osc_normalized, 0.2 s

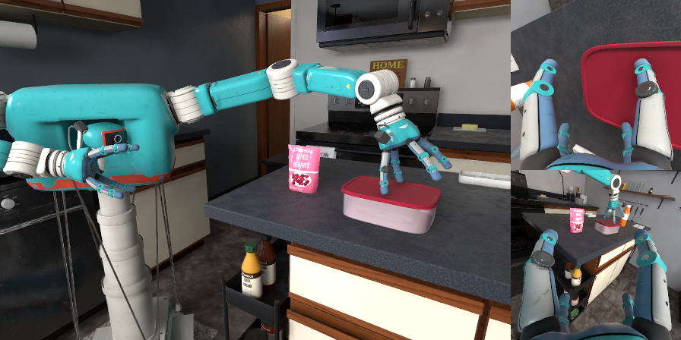R 357 137 117, 8 99 -15, 83 -15 -54, 126, tips 0 -73 123, 73 0 123, 0 73 123, -73 0 123. L 531 757 102, 37 28 -88, -6 -94 -33, 126, tips 0 73 123, 73 0 123, 0 -73 123, -71 0 123. Camera 1076 301 299, -95 18 -27, 19 98 -2

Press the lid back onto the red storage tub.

[0.005, 0.002, -0.002, 0.000, 0.000, 0.000, -1.00, 0.000, 0.000, 0.000, 0.000, 0.000, 0.000, 0.000, 0.000, 0.000, 0.000, 0.000, 0.000, -0.013, -0.003, 0.093, 0.001, -0.001, 0.007, -1.00, 0.000, 0.000, 0.000, 0.000, 0.000, 0.000, 0.000, 0.000, 0.000, -0.007, 0.000, 0.000]
